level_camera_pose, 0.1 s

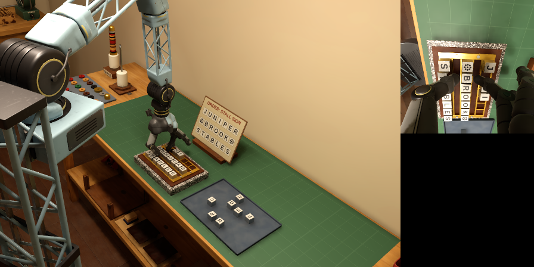R -101 1021 1389, 3 100 2, 78 -4 63, 30, tips 0 -29 175, 30 111 168, 0 25 178, -30 111 168. Camera 1094, 3 56 83, 100 -5 0
R475755597503600502578496563030t500500500i500500500m500500500r500500500

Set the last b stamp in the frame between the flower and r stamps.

R477752596503600502578496563031t500501501
